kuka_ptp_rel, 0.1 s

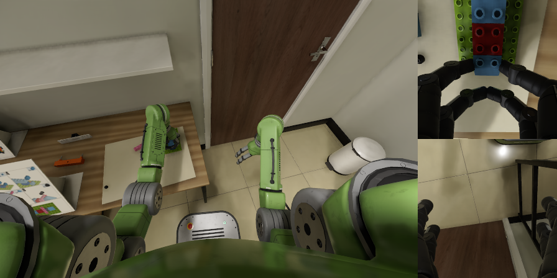R joints 9 -36 64 83 59 -147 -40, 385 -247 102, 0 0 -100, 0 100 0, 126, tips 18 -74 147, 18 74 147, -18 74 147, -18 -74 147. L joints -5 -8 55 57 133 129 -121, 511 161 71, 2 1 -100, 18 -98 0, 24, tips 18 19 145, 18 -21 146, -18 -5 141, -18 5 141. Torso joints 712. Base. Camera 95 -7 784, 52 -4 -85, -9 -100 0

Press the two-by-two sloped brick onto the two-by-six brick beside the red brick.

R: PTP_REL {A1 0.02, A2 -0.13, A3 0.03, A4 0.13, A5 0.01, A6 0.00, A7 -0.01}
L: PTP_REL {A1 0.00, A2 -0.14, A3 0.44, A4 0.01, A5 -0.30, A6 0.47, A7 -0.30}
L: GRIP(20.8)
L: SET_thumb({thumb_x 0.0, thumb_y 9.2, thumb_z 3.1})
L: SET_index({index_x 0.0, index_y -13.1, index_z 5.6})
L: SET_middle({middle_x 0.0, middle_y -8.1, middle_z 4.1})
L: SET_ring({ring_x 0.0, ring_y 8.1, ring_z 4.1})
